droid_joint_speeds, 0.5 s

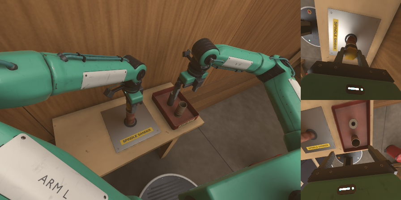R joints 98 24 -79 108 -79 101 -106, 493 -35 197, 1 0 -100, 20 -98 0, 110. L joints -43 142 43 116 119 -65 158, 506 211 142, -1 0 -100, 98 19 -1, 41. Torso joints 534. Base. Camera 161 296 638, 57 -28 -77, -29 -95 13

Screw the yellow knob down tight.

[0.00, 0.00, 0.00, 0.00, 0.00, 0.00, 0.00, 0.00, 0.01, 0.00, -0.01, 0.01, 0.00, 0.02, 0.17, 0.99, 0.000, 0.000, 0.000, 0.000]
